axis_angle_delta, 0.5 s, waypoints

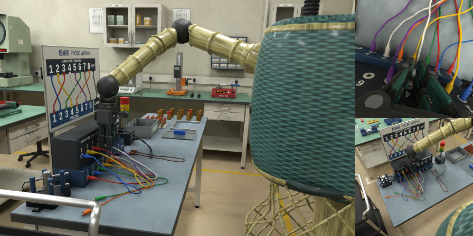R 757 -67 127, 5 0 -100, -3 100 0, 11. Base. Camera 256 945 492, 19 -95 -22, -98 -21 3

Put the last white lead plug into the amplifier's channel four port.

position: 1.1 0.1 0.0; rotation: 0.24 -0.28 0.93 0.5; gripper: 0.0
